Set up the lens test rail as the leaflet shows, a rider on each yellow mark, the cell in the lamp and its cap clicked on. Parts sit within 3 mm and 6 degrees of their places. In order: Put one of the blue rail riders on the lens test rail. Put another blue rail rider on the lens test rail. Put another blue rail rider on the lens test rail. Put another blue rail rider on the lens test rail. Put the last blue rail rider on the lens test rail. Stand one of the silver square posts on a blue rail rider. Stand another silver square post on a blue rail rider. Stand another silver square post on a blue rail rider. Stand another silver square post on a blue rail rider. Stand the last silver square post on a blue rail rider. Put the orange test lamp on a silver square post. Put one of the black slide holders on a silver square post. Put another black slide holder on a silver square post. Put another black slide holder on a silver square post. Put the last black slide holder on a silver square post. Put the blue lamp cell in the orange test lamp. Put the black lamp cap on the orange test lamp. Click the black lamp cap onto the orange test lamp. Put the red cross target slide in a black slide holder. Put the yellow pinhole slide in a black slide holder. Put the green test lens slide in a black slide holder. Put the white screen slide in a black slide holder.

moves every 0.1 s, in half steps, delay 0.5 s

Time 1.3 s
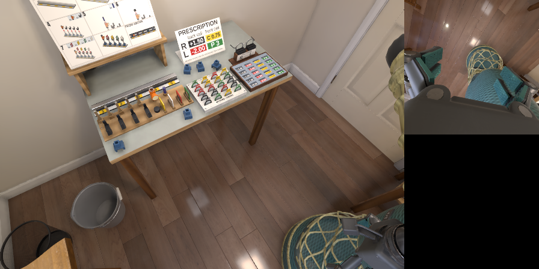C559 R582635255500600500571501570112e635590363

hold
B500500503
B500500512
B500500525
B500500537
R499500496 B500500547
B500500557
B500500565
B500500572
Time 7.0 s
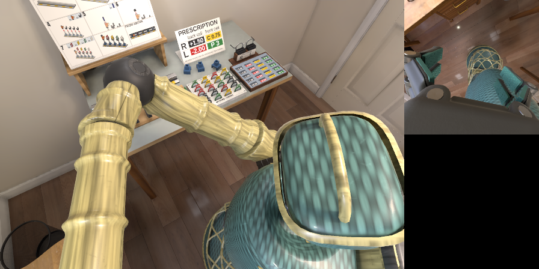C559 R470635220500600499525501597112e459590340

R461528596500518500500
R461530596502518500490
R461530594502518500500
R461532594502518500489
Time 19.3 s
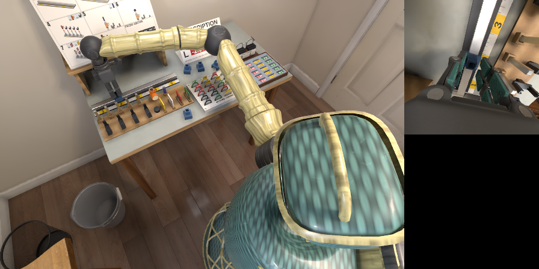C559 R396685423498600499549500413032e515639446

R594490541500472498500
R594492541500470498500
R592494542500468498500
R595496543500468498500
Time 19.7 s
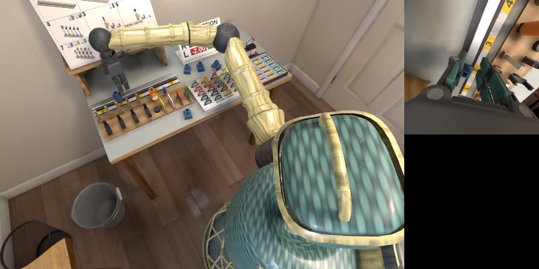C559 R408681429498600499559501419032e524639450

R593498544500468498500
R591498546500468498500
R591498546501468498500
R592500548502468500500
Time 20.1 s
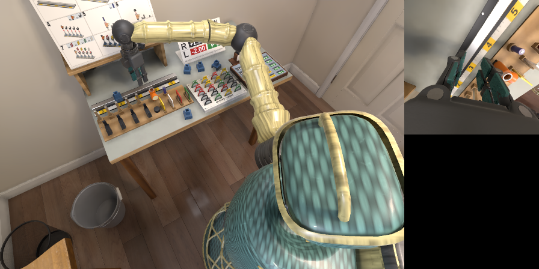C559 R428679438498600499575501434035e544643455

R590500548500468500500
R588502551500470498500
R584504552500472498500
R577506554500474498500
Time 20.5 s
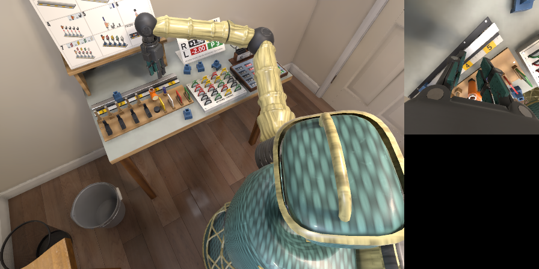C559 R448679448499600499589501454035e563649458

R565508554502478500500
R539508544502484500500
R515506527500492498500
R501502512501496498500
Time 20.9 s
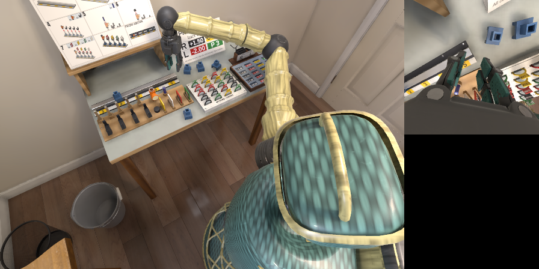C559 R467679459498600499597501476035e581658458

hold
hold
hold
hold
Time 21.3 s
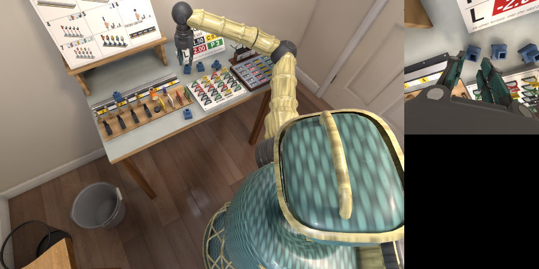C559 R479681470498600499600502490035e592664456

R499498494
hold
R500500498
hold
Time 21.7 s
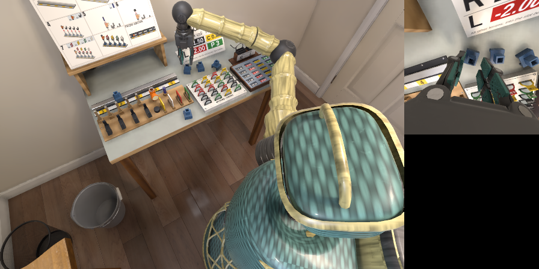C559 R479682472499600500600501491035e592664456

hold
R500504502
R501506504
hold
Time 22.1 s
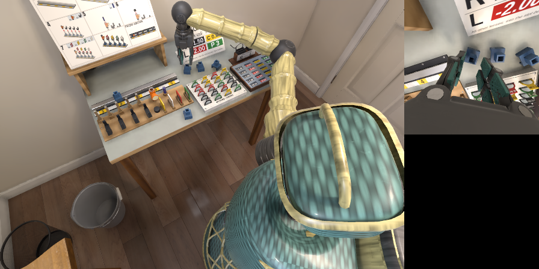C559 R479681471499600500600501491035e591663456

hold
hold
R501512504498500500500
R501522506
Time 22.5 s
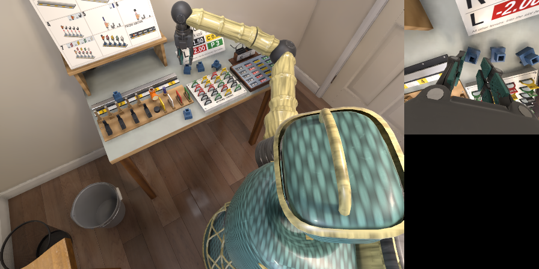C559 R479681471499600500600501491035e592664456

R501526504
R500526502
R500530498
R499534496
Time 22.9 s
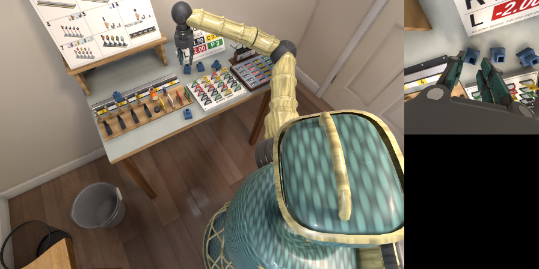C559 R479682472499600500600501491035e592664456

R499524496
R499510496
hold
hold
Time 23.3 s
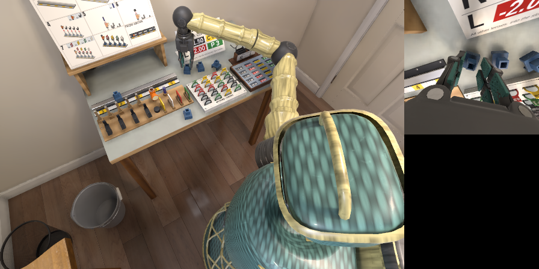C559 R479688473499600499600501491035e593665456

hold
R499498494500500500465
hold
hold
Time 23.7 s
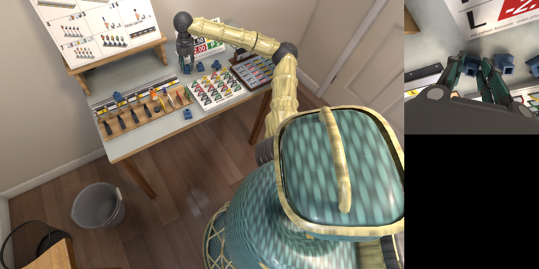C559 R479693473499600499600501491035e594666455

hold
hold
hold
hold
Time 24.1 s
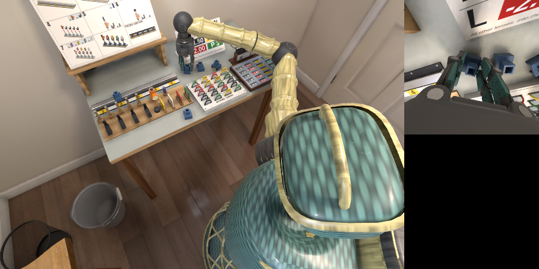C559 R479693473499600499600501491031e594666455

hold
R502500501
hold
hold
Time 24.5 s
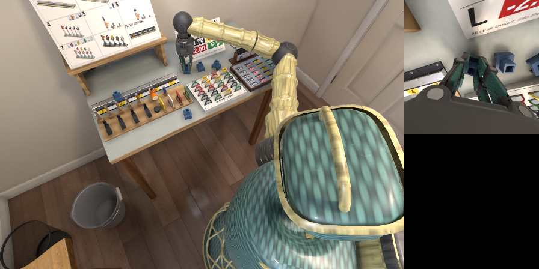C559 R479693472499600499600501491019e594666455

hold
hold
hold
hold
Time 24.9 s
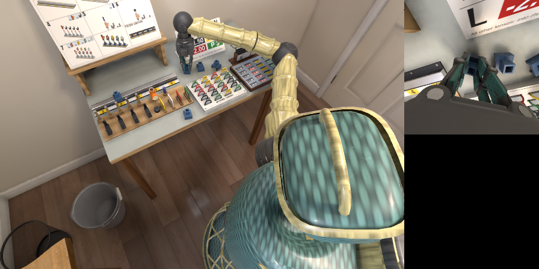C559 R479693472499600499600501491019e594666455

Re507494496
hold
hold
hold
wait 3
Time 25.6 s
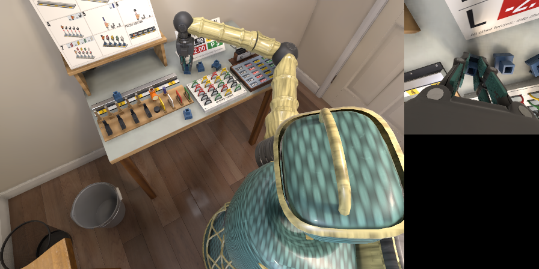C559 R479693473499600499600501491019e595666455

hold
hold
R500498498
hold
Re507494496
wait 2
Re507494496
hold
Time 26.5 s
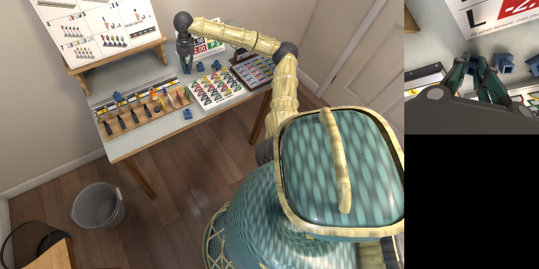C559 R479693473499600499600501491019e595666455

hold
Re507494496
hold
hold
hold
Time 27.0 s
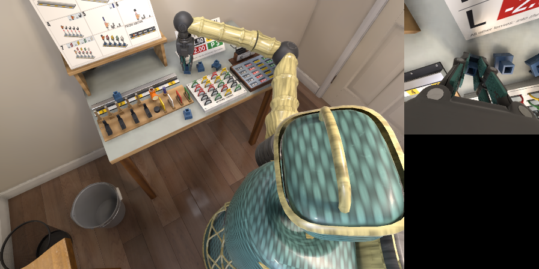C559 R479693473499600499600501491019e595665455

hold
hold
R500498498
hold
Re507494496
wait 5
R500488498
R500474498
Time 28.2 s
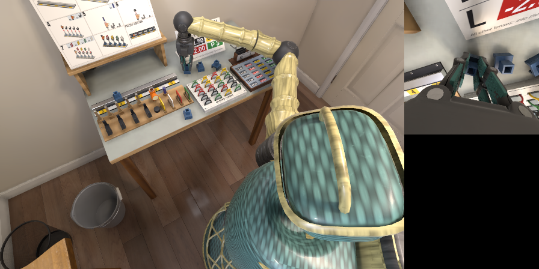C559 R479693473499600499600501491019e595664455

R500458498
R499446496
R499440496
R499440496
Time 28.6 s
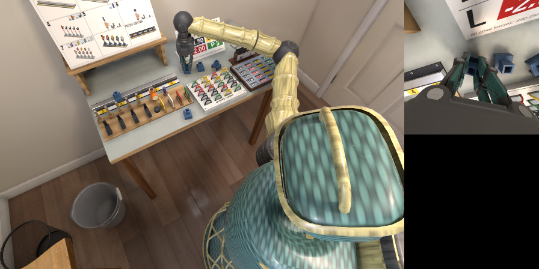C559 R479692473499600499600501491019e595664455

R500442498
R495444495502498500500
R468460479502488500500
R440480463500478500500
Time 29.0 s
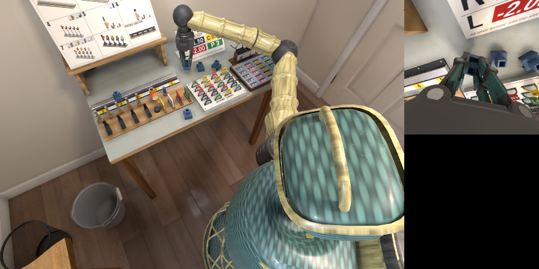C559 R479684473499600499600501491019e593663456

R421502453500472500500
R418514450500468500500
R418524448500466502500
R418528450500466502500
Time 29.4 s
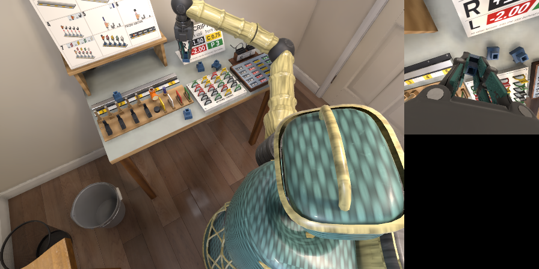C559 R479672472499600499600501492019e589661457

R418532452500466502500e439502502
R421534455500468500500
R428538458500472500500
R438536465499476502500
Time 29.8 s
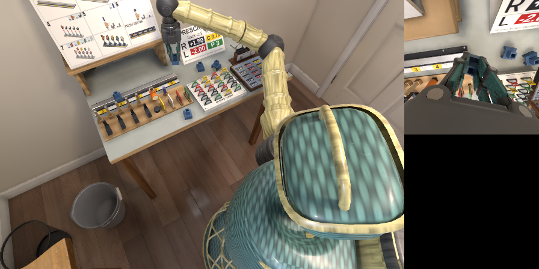C559 R464671463499600499599501512019e575658458

R458528477499482502500
R476518485500490502500
R489508490500496502500
hold
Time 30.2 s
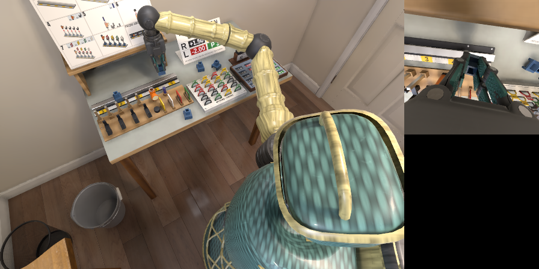C559 R446677452500600500593501536019e561657459

hold
hold
hold
hold
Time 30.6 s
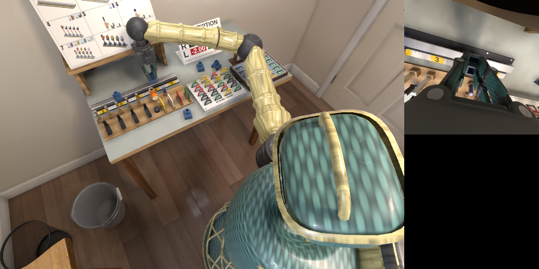C559 R436683447499600499587501548019e553657458

R500498498
R499494496
hold
R501496498
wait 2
R500508500500498498500
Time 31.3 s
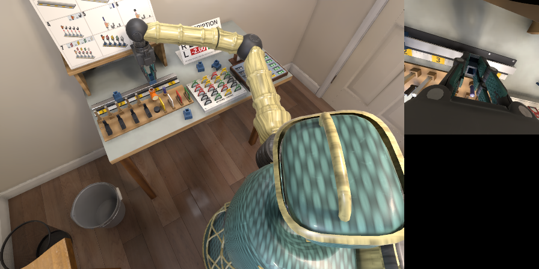C559 R436684446499600499587502549019e552657458

R498520500
R498524500500500498500
R500520500
R500514498
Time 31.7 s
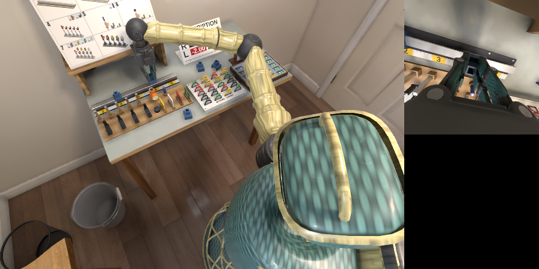C559 R436683446499600499587502549019e552657458

R500512498
R500510498
R501506498
R500502498
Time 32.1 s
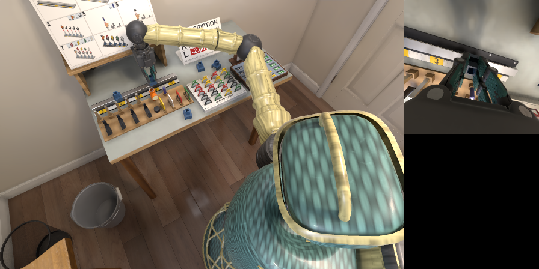C559 R435687446500600499587501549019e552658458

hold
hold
R502500500500500500512
hold
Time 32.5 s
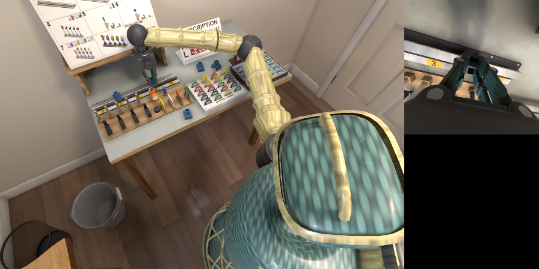C559 R435690446500600499587501549019e553658458

hold
hold
R500498498
hold
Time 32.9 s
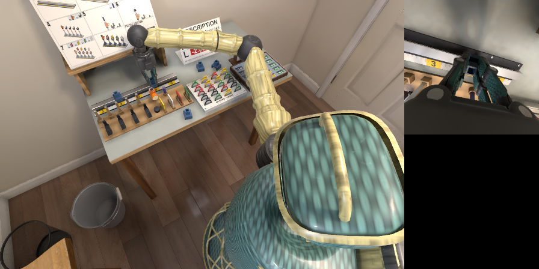C559 R435690446500600499587501549019e553658458

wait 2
Re502492500
Re504482499
R500498498e506474499
Re506476499
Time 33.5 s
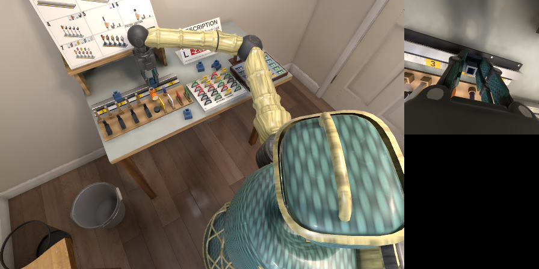C559 R435691447500600499587501549032e553658458

Re506480499
Re501476498
Re501476498
Re503474497
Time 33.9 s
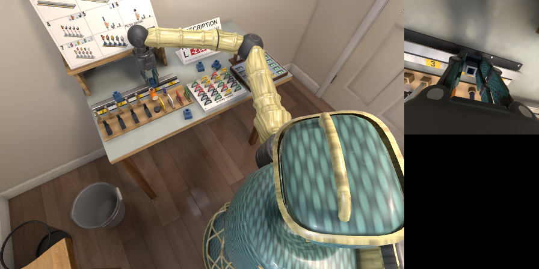C559 R435691447500600499587501549032e553657458

Re503476497
Re505474497
Re505476497
Re505476497
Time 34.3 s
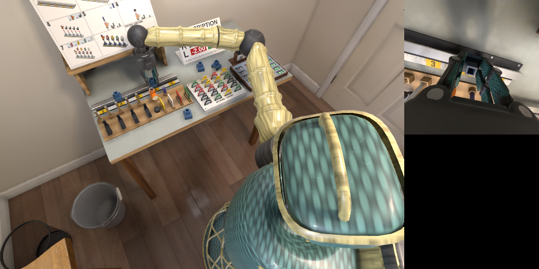C559 R435691446500600499587501549032e554651458

Re501474496
Re503472495
Re499472494
Re501472494
